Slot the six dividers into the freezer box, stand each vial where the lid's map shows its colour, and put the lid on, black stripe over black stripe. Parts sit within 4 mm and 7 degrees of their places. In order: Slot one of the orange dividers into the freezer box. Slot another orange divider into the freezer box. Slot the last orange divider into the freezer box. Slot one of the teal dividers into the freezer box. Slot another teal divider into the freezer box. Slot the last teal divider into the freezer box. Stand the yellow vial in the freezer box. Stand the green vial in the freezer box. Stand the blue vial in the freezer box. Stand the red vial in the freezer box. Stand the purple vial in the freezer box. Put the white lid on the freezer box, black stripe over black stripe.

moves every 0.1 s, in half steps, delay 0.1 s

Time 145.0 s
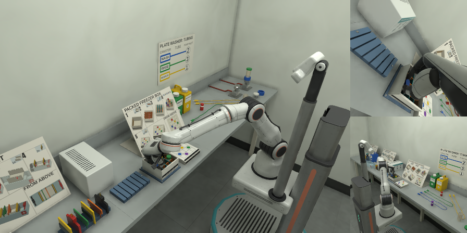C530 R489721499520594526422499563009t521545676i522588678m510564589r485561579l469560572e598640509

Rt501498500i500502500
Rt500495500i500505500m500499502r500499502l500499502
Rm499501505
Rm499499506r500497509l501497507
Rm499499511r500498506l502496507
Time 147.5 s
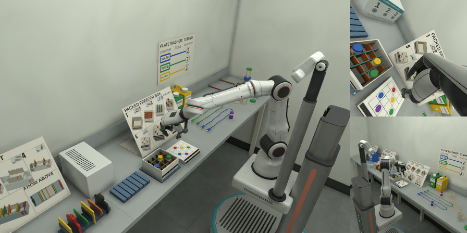C530 R510705546512594533406500535025t521534676i522599678m509562606r486557594l470555585e635621531

R545498599502484499500
R545496599501484502500
R546496600501484502500
R547498602503484500500
R545498599503484500500
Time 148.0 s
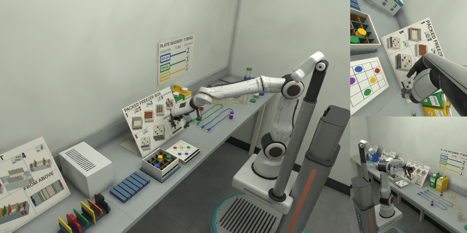C530 R521705573507593535402500519025t521534676i522599678m509562606r486557594l470555585e650620533

R545498599503484500500
R544498594504484499500
R543498594504484499500
R541498591503486500500
R541500591503486500500
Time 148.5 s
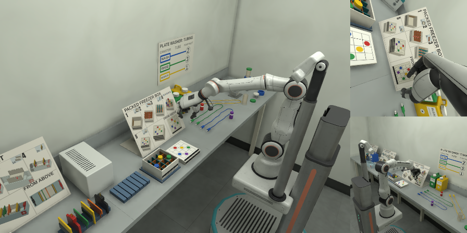C530 R533705599501593537400500503025t521534676i522599678m509562606r486557594l470555585e654620531

R544500594503484497500
R545500599503482497500
R545500599503484500500
R545500599503484500500
R545500599503482497500
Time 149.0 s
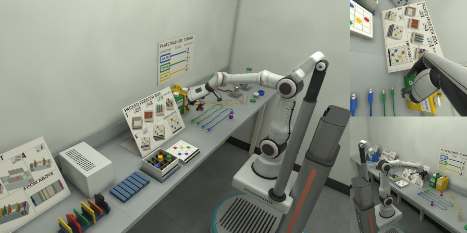C530 R544705625494592538401499488025t521534676i522599678m509562606r486557594l470555585e648620535

R545502599503482497500
R545502599503484497500
R544500601503484500500
R544500601503484500500
R545504599502484499500
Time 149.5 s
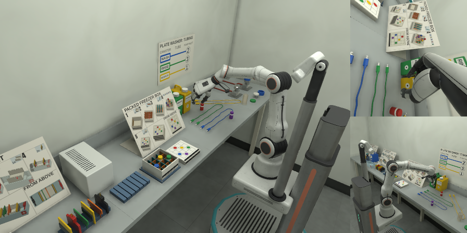C530 R555705652488592538404499471025t521534676i522599678m509562606r486557594l470555585e640622552

R542510593503484497500
R537522581502486499500
R528532560502490499500
R516540534503494500500
R506530510503496500500
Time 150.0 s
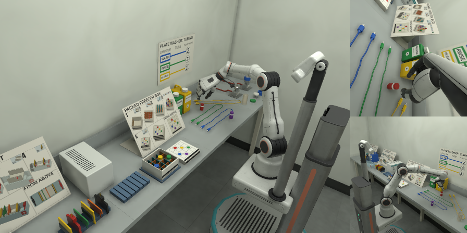C530 R565709675482591537409499458025t521534676i522599678m509562606r486557594l470555585e636630573

R503512500
hold
R500496497
hold
hold
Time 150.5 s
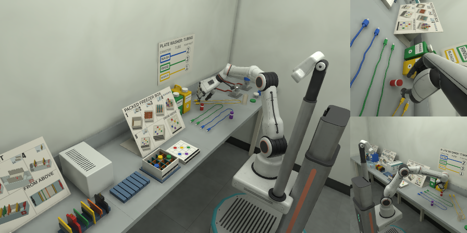C530 R566714677481591537410500456025t521534676i522599678m509562606r486557594l470555585e636631575

hold
R500498497
hold
R500498497
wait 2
R500512497
R499526498502500499500t500502500i499498499
R499532498t500503500i500496499m500500499r500501499l500500499
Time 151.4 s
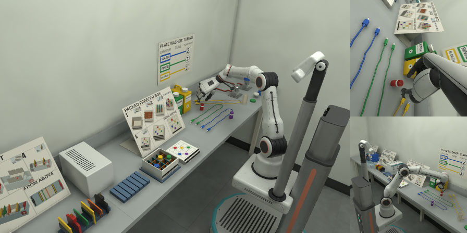C530 R566716677482591537410500456025t521534676i522599678m509562606r486557594l470555585e636631575

R502526499t501506499i501493499m500500496r500501497l500500497
R502520499t500504500i500497500m499500500r499500500l500500499
R502514499t500502500i500499500m500500501
R500508497t500504499i500497499m500500499r500500499l501500499
Rt500498500i500502500m500500501r500500501l501500501
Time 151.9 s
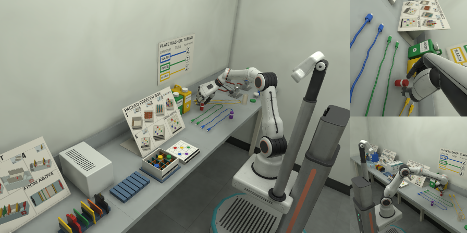C530 R565722677482591538410501456018t522539676i522594678m509562605r486557593l470555584e635632577

Rt500501500i500498500m500500501r500501500l501500500
Rt500498501i499502501r500500502l500500502
Rt500503501i499498501
Ri499497500
Rt500505500i500495500
Rt499505500i500494500
Rt500505500
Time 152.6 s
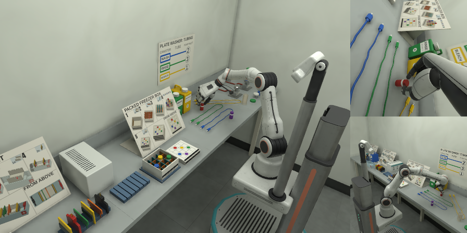C530 R565722677482591538410501456013t522542677i522592678m509561605r486557594l470555585e635632577

Rt500504500i501495500
Rt500501499i500498499
Rt501504498i501494498m500500499r500500498l500500499
Rt501508497i501491497m500500496r500500496l501500496
Rt501511497i501490497r500500496
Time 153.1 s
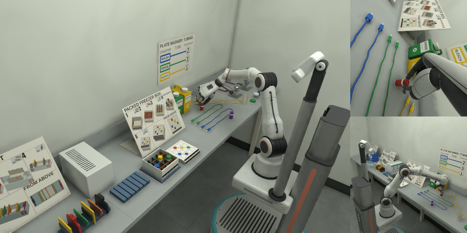C530 R565722677482591538410501456008t521545676i522587678m509562605r486557594l470555585e635632577

Rm500500495r500500496l502501496
R502498499i501491498m500500495r500500496l501501496
Rr500500496
Rm500500496r500501496l500500497
R502494499m500500496r500501496l500501497
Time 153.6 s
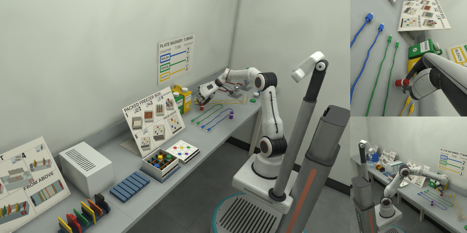C530 R565722677482591538410501456007t521546676i522587678m509562598r486557587l470556578e635632577

R502474496
R499448493500498500500m500500496r499501496l500501497
R493424482500496500500m500500496l500501497
R486414468500494500500
R473418444500494500500m500501497r500502498l500501498
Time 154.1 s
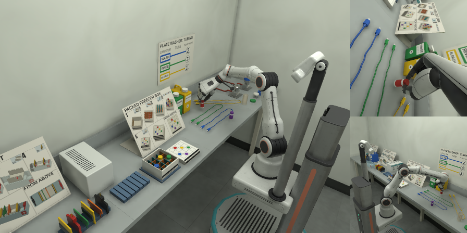C530 R565712675481591538411501455007t521545676i522587678m509562592r486558582l469558574e636631574

R463428426500492500500
R459446412500492500500
R455462407498492501500t501509498m500501499r499502499l500501500
R451474400498492501500
R453482401497492500500
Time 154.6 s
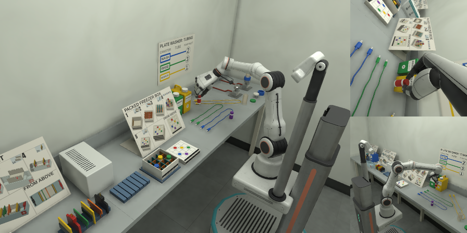C530 R555696656479590537414501449008t521546676i522587678m510564589r486560580l469559572e637624559

R451488400497492500500
R453492401498494501500
R453496401498494501500
R451498400498492501500
R453498401498490501500
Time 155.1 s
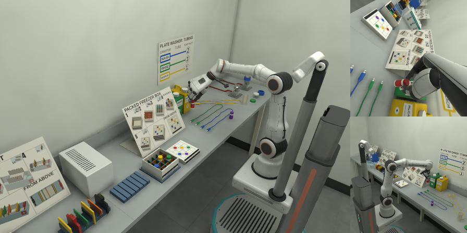C530 R541693629477591535417501444008t521545676i522587678m510564589r485561579l468560572e641621545

R453498401498492501500
R451498400498492501500
R453498401498492501500
R453498401498492501500
R454498403500492503500
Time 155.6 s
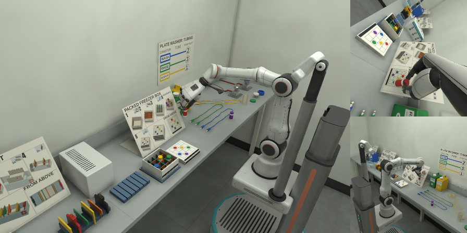C530 R527693602475591534421502438008t521545676i522587678m510564589r485561579l468560572e644620537

R451498400498492504500
R453498401497492503500
R453496401497492503500
R452498404500492503500
R451498402500492503500
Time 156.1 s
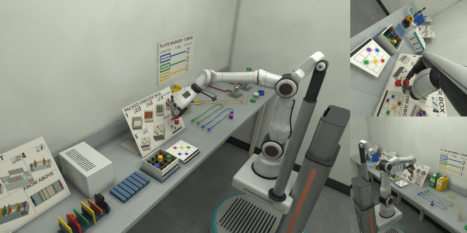C530 R514693575473591532425501433008t521545676i522587678m510564589r485561579l468560572e645620535

R450498401497490503500
R451498400497490503500
R452496404497492503500
R453496401497492503500
R452498404500492503500
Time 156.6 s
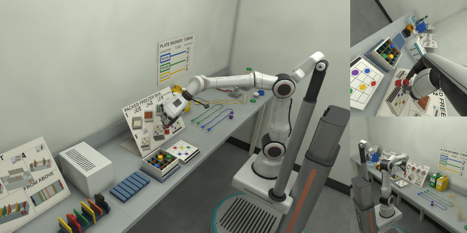C530 R500693548471591530430501428008t521545676i522587678m510564589r485561579l468560572e639620535

R452500404500492503500
R452504404497492503500
R457514413497492503500
R462526425
R473536450497494503500
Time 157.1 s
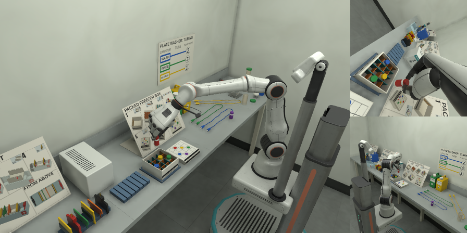C530 R487695522469591528435502424008t521545676i522587678m510564589r485561579l468560572e628622533

R486540475
R496526493
hold
hold
hold
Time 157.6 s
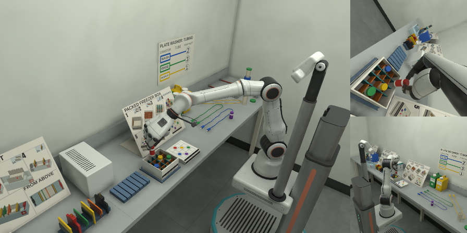C530 R483702514468591526437500422008t521546676i522587678m510564589r485561579l468560572e623624532

hold
hold
R503498503
hold
R503498503
hold
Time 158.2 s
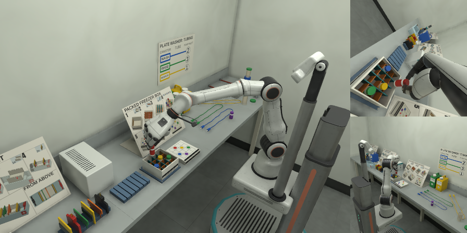C530 R483702515468591526437500422008t521546676i522587678m510564589r485561579l468560572e623624532

hold
hold
R503504500498500504500
R506512500495500507500
R504518502
R501520502
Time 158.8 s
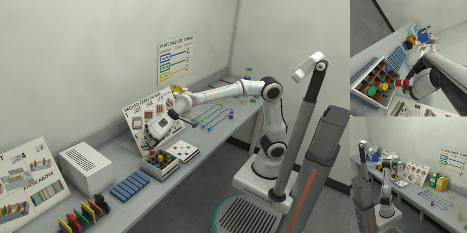C530 R483704515466591525437497422008t521546676i522587678m510564589r485561579l468560572e624623532

R501520502
R500518503
R500514503
R501512502
R503510500
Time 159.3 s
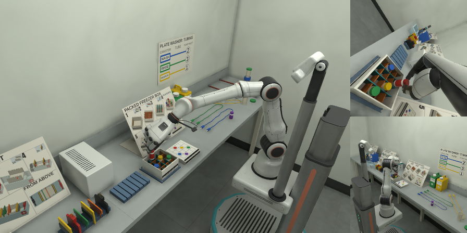C530 R483709515465591524437497422008t521546676i522587678m510564589r485561579l468560572e623624532

R503510500
hold
hold
hold
R503510500498498501500
